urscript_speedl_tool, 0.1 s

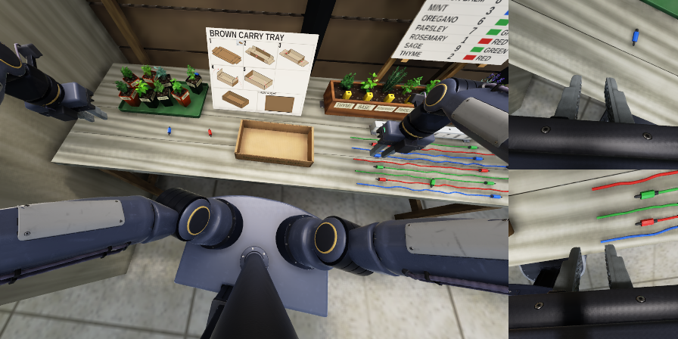R 401 479 261, 0 100 0, 98 0 -19, 26. L -465 398 339, -8 95 30, 97 1 22, 26. Base. Camera 642, 0 92 39, 100 0 0

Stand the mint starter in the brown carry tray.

speedl(in_tool([0.000, 0.000, 0.000, 0.00, 0.00, 0.00]), a=5) # right
rq_move(194) # right
speedl(in_tool([0.000, 0.000, 0.000, 0.00, 0.00, 0.00]), a=5) # left
rq_move(194) # left
set_base([-0.001, 0.042, -0.10])
